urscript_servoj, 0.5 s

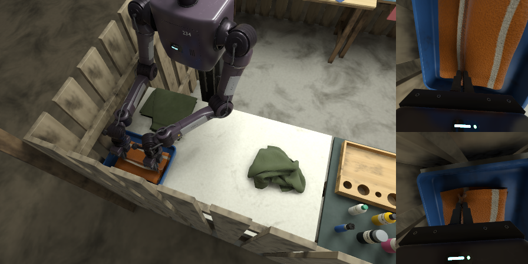R joints 14 3 -11 77 -2 -77 96, 572 -185 49, 25 -5 -97, -96 -14 -24, 4. L joints 23 -1 -36 69 -12 -77 -34, 546 2 48, 24 3 -97, -96 -14 -25, 4. Torso joints 851. Base. Camera 737 483 1211, -35 -29 -89, -48 87 -9
servoj([0.2509, 0.0596, -0.1987, 1.3490, -0.0351, -1.3405, 1.6674]) # right
rq_move(245) # right
servoj([0.4030, -0.0262, -0.6293, 1.1979, -0.2125, -1.3499, -0.6019]) # left
rq_move(245) # left
set_torso([0.851])
set_base([0.000, 0.000, 0.0000])

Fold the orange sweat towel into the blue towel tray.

servoj([0.2778, 0.0546, -0.1996, 1.3138, -0.0346, -1.3552, 1.6637]) # right
servoj([0.4190, -0.0466, -0.6001, 1.1639, -0.2300, -1.3658, -0.6140]) # left
rq_move(247) # left
set_torso([0.849])
set_base([0.000, 0.000, 0.0001])
